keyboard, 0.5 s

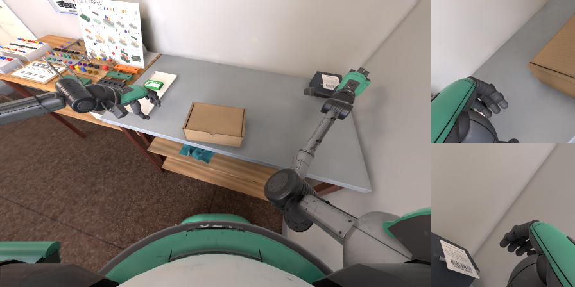R 521 370 511, 53 62 57, 41 -78 47, 67, tips 15 6 124, 21 87 126, 4 88 125, -12 88 122, -28 90 109. L -240 390 395, 12 97 21, -48 24 -84, 47, tips 15 -16 124, 21 -78 126, 4 -78 125, -12 -78 122, -28 -80 110. Base. Head 0 52. Camera 1307, 0 85 53, 100 0 0

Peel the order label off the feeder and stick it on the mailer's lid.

R> d1 r20 w18 i1 q3 j2
